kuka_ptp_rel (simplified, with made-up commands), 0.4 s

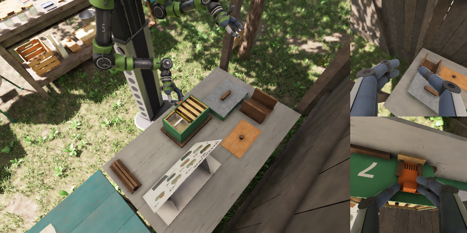R joints -45 -28 99 -56 -89 -26, 332 -191 107, 57 -9 -81, -4 99 -13, 34, tips 0 -27 146, 12 25 146, -12 25 147. L joints -1 -19 137 31 -61 84, 508 197 401, 79 21 -58, 26 -97 0, 39, tips 0 29 146, 12 -28 147, -12 -28 146. Torso joints 831. Base. Camera 742 -803 1090, -32 44 -84, 86 51 -6

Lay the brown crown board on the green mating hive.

R: PTP_REL {A1 -4.47, A2 -3.48, A3 9.91, A4 2.20, A5 -6.07, A6 0.32}
R: GRIP(36.2)
R: SET_thumb({thumb_x 0.0, thumb_y -1.0, thumb_z 0.1})
L: PTP_REL {A1 -7.91, A2 8.76, A3 -12.44, A4 -7.33, A5 0.21, A6 12.01}
L: GRIP(39.7)
